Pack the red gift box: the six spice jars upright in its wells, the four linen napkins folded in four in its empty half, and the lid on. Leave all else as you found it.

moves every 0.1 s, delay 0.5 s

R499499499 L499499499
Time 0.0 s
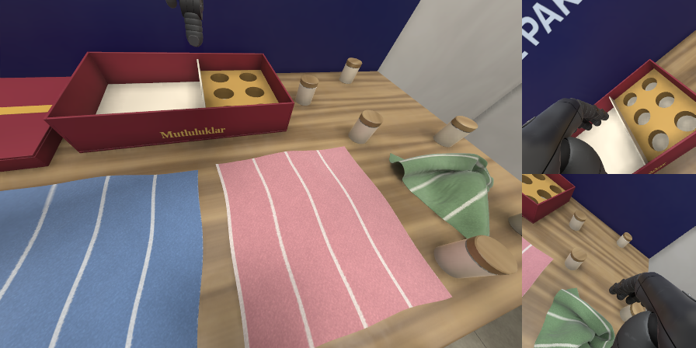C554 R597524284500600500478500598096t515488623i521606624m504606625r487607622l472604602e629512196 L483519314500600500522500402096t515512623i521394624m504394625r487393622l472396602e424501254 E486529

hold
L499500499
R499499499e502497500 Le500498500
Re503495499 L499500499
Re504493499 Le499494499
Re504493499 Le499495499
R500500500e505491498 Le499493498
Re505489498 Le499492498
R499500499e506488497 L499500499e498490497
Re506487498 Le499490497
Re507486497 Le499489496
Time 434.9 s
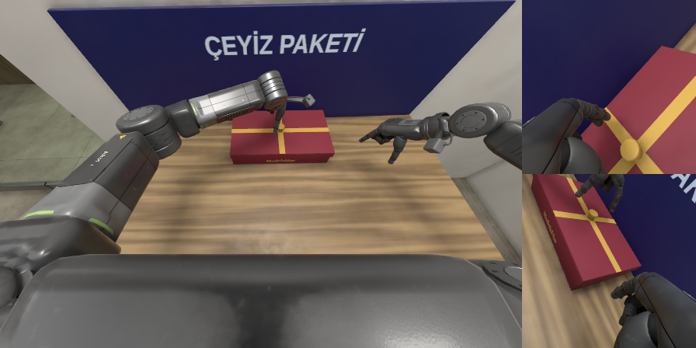C561 R594617333500600500439500579067t515490624i515602625m507544574r490541566l479539559e637559243 L517622373500600501476501403096t515510624i524396625m506396626r490459566l479461559e440575313 E500560

R495493494500503500500 L462494473499501500500e458498488
R495494493500503500500 L461495473499502500500e458497485
R495494493500503500500 L461495473e459497483
R495494493 L461494474e459497480
R495495493500502500500 L461495473500501500500
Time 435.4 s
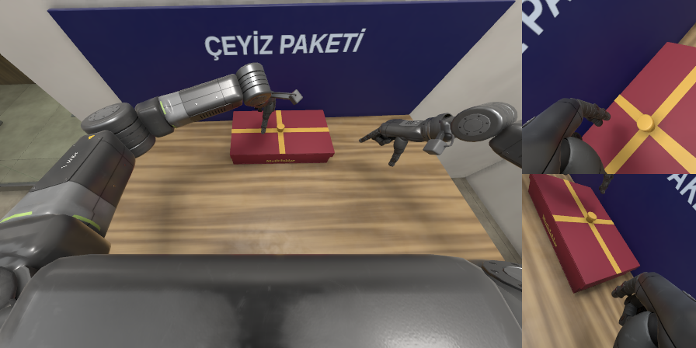C561 R592615330500600500443500582069t515490623i515603625m507544574r490541566l479539559e637556241 L505614364500600501475501403096t515510624i524396625m506396626r490459566l479461559e426573311 E500560

R494494494500503500500 L461494473
R494494494500503500500 L461495473499502500500
R495493494500503500500 L461495474
R495494493500503500500 L461495474
R495494493 L461494473500501500500
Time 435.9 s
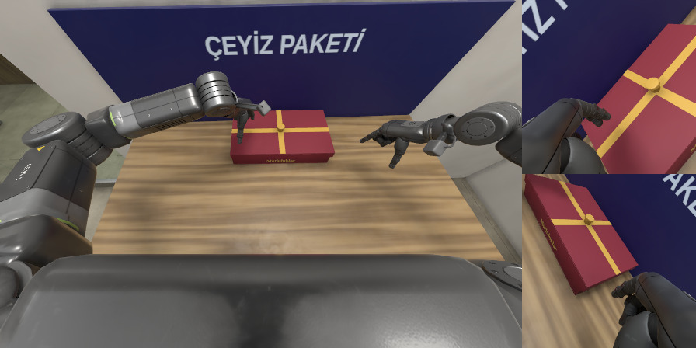C561 R590612327500600500446500584069t515490623i515603625m507544574r490541566l479539559e638553239 L486612351500600501473501404096t515510624i524396625m506396626r490459566l479461559e405572304 E500560

R495495493500502499500 L461494474500502500500
R495494494500503500500 L461495474
R495494494500503500500 L461495474499501500500
R495494495500503500500 L463495475499501500500
R496495495 L469496480
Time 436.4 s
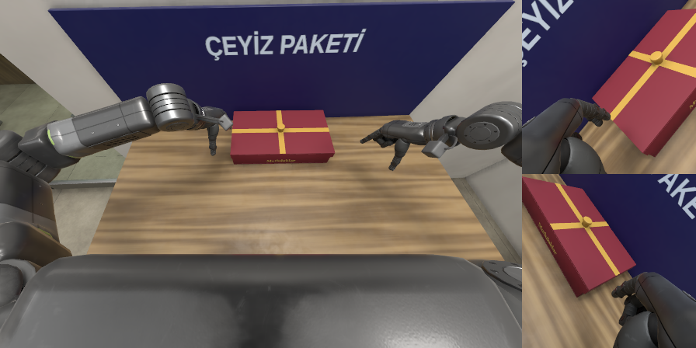C561 R588610324499600500451500587069t515490623i515603625m507544574r490541566l479539559e638549237 L467609338500600501471501404096t515510624i524396625m506396626r490459566l479461559e387570289 E500560

R497497497500501500500 L477496486
L488498493
hold
R500500501 L499500500
hold
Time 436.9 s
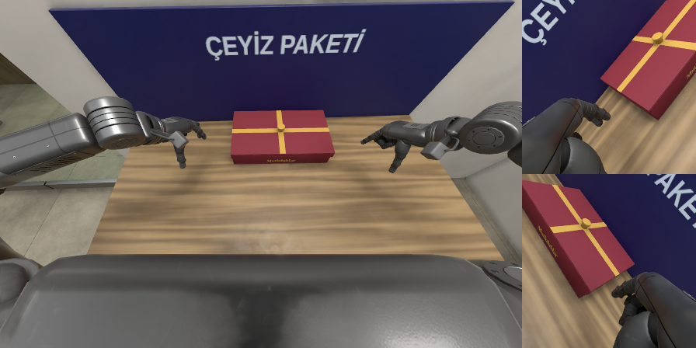C561 R586607322500600500455500589069t515490623i515603625m507544574r490541566l479539559e638547235 L448607326500600501468501405096t515510624i524396625m506396626r490459566l479461559e371564268 E500560

hold
L500500501
hold
hold
L500500500500501500500
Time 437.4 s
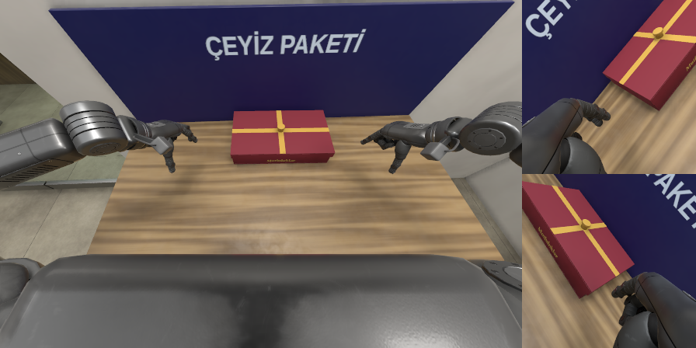C561 R586607321500600500455500590069t515490623i515603625m507544574r490541566l479539559e638546234 L443606323500600500468500405096t515510624i524396625m506396626r490459566l479461559e367560259 E500560

hold
L499499500
hold
hold
L500500501
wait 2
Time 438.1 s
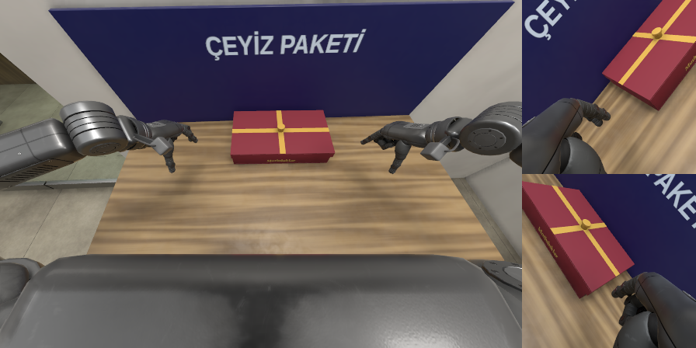C561 R586607321500600500455500589069t515490623i515603625m507544574r490541566l479539559e638546234 L444606323500600500467500405096t515510624i524396625m506396626r490459566l479461559e367560259 E500560

hold
hold
hold
hold
hold
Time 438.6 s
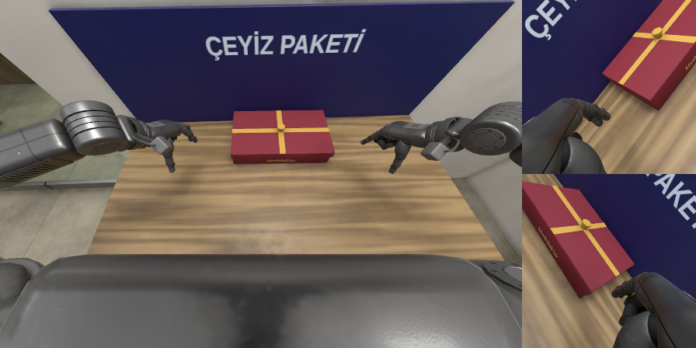C561 R586607321500600500455500589069t515490623i515603625m507544574r490541566l479539559e638546234 L444606323500600500468500405096t515510624i524396625m506396626r490459566l479461559e367560259 E500560

hold
hold
hold
hold
hold
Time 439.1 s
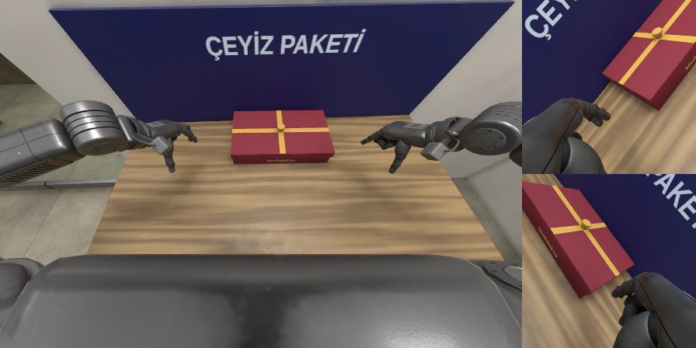C561 R586607321500600500455500589069t515490623i515603625m507544574r490541566l479539559e638546234 L444606323500600500468500405096t515510624i524396625m506396626r490459566l479461559e367560259 E500560

done
